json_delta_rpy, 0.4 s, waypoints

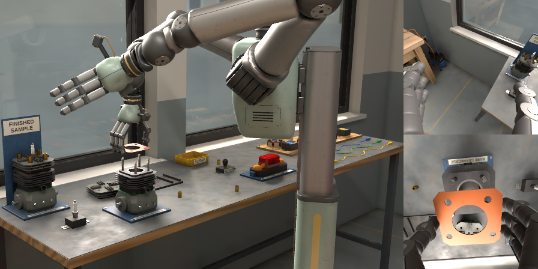R 493 -87 224, 2 0 -100, 59 80 1, 90, tips 0 -56 145, 23 52 146, 0 52 147, -23 52 146. L 471 424 468, 86 -7 -50, -8 -100 0, 126, tips 0 76 145, 23 -74 147, 0 -74 147, -23 -74 147. Base. Camera -22 1624 661, 16 -96 -22, -99 -16 1

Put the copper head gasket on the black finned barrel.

{"right": {"position": {"x": -0.7, "y": 2.7, "z": -14.6}, "rotation": {"roll": 0.1, "pitch": 0.7, "yaw": 0.0}, "grip": 0.60, "thumb": {"thumb_x": 0.0, "thumb_y": 5.7, "thumb_z": 0.4}, "index": {"index_x": 0.0, "index_y": -3.5, "index_z": 0.2}, "middle": {"middle_x": 0.0, "middle_y": -2.9, "middle_z": 0.2}, "ring": {"ring_x": 0.0, "ring_y": -3.1, "ring_z": 0.2}}, "left": {"position": {"x": -1.0, "y": -1.7, "z": 0.9}, "rotation": {"roll": 0.1, "pitch": -0.1, "yaw": -0.1}}, "base": {"forward": 0.0, "left": 0.1, "turn_left": 0.0}}
